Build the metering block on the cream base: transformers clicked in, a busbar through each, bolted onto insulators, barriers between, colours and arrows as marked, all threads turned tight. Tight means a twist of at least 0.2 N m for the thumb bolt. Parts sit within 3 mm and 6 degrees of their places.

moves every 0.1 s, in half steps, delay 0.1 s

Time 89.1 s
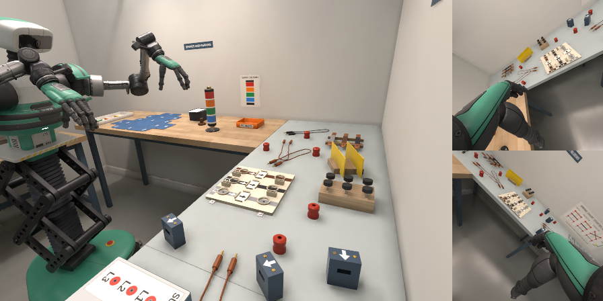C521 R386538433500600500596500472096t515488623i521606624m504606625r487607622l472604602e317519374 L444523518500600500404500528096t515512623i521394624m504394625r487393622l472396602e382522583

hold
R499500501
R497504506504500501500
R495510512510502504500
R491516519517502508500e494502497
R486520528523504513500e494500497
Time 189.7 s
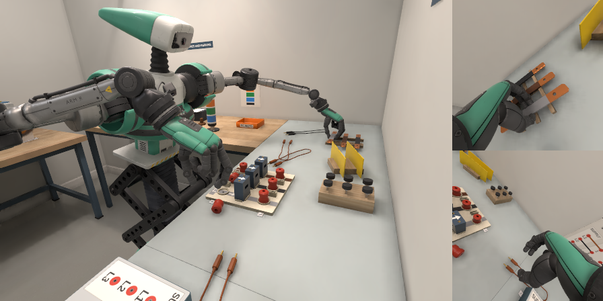C521 R492553360500600500599500487038t515520624i523573626m506574625r490540566l479539560e386522363 L627592537500600500411500546016t515469624i524438625m507438625r490460560l479460554e528523570

L472442459500514500500
L461454438500520500500
L444472415500528500500i499505499r499499499l500499499
L436480397500534500500
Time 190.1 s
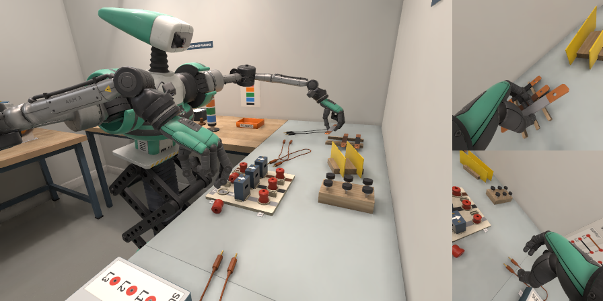C521 R492553360500600500599500487038t515520624i523573626m506574625r490540566l479539560e386522363 L621581528500600500416500555016t515469624i524438625m507438625r490459557l479460552e525519573

L429486388500538500500
L427488386500538500500r500499499l500499499e509490490
L429490388500538500500e512488484
L429488388500538500500e520490475
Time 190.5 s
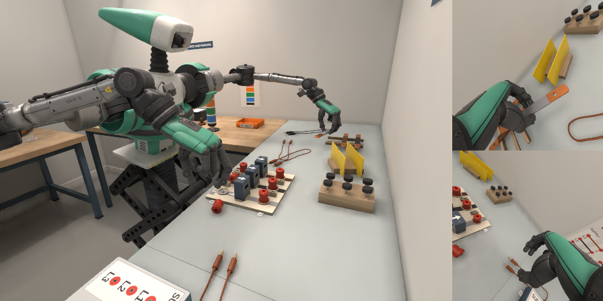C521 R492553360500600500599500487038t515520624i523573626m506574625r490540566l479539560e386522363 L608578507501600500432501574016t515469624i524438625m507438625r490458557l478459551e525518574

L429490388499538501500e521490471
L427490386499536501500
L429490388500536500500
L426490388500538500500
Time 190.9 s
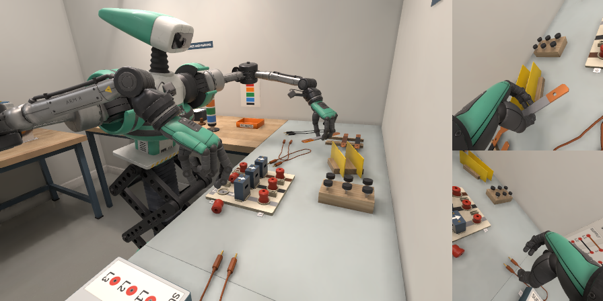C521 R492553360500600500599500487038t515520624i523573626m506574625r490540566l479539560e386523363 L593576484501600500454501589016t515469624i524438625m507438625r490458556l478458551e529516568

L429488388500538500500e529488443
L429490388499538501500e530484433
L429488388499536501500
L429490388500536500500
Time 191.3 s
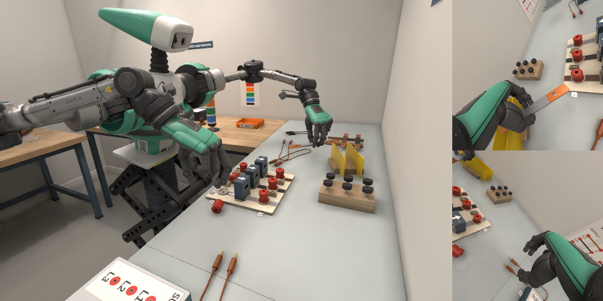C521 R492553360500600500599500487038t515520624i523573626m506574625r490540566l479539560e386522363 L579574460501600500480500598016t515469624i524438625m507438625r490458556l478458551e535513556

L427490389500536500500
L427490389500538500500e519498410
L429488388499538501500e513498404
L429488388500538500500e507502399
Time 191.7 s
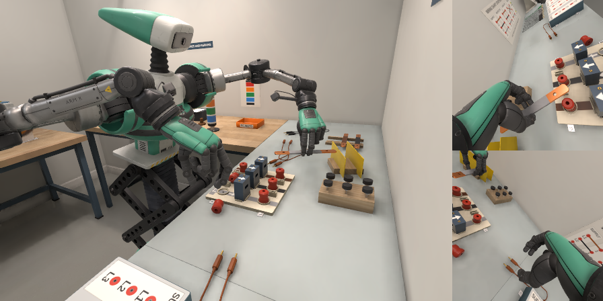C521 R492553360500600500599500487038t515520624i523573626m506574625r490540566l479539560e386522363 L564572438500600500506500600016t515469624i524438625m507438625r490458556l478458551e540513539

L429490388499536499500e501510394
L430492392499536499500e494514390
L437502403499532501500e486516399
L448520421499526501500
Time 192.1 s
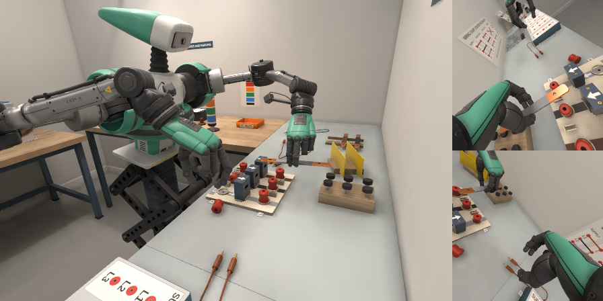C521 R492553360500600500599500487038t515520624i523573626m506574625r490540566l479539560e386522363 L550570415501600500532500595016t515469624i524438625m507438625r490458556l478458551e540514517

L463538443499518499500
L477552466499512499500
L489554482
L495548493
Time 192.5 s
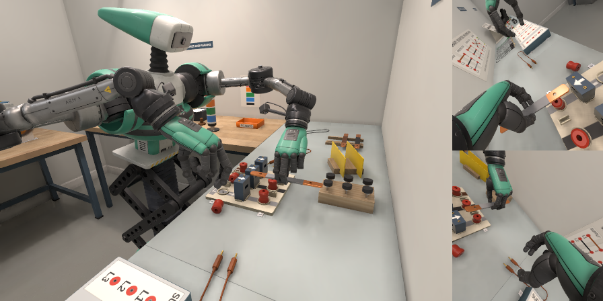C521 R492553360500600500599500487038t515520624i523573626m506574625r490540566l479539560e386522363 L541578402500600500545500589016t515469624i524438625m507438625r490458556l478458551e537520503

L499530499
L499510501500500500500
L500498500
hold
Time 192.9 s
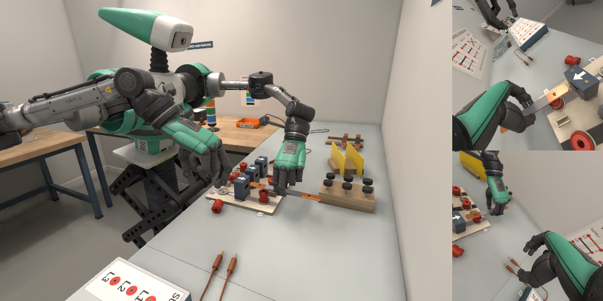C521 R492553360500600500599500487038t515520624i523573626m506574625r490540566l479539560e386522363 L541585401500600500546500589016t515469624i524438625m507438625r490458556l478458551e537524501

L499500501
L496508504498500496500e503494508
L489516509497500495500e505494515
L484512509496500496500e507494517
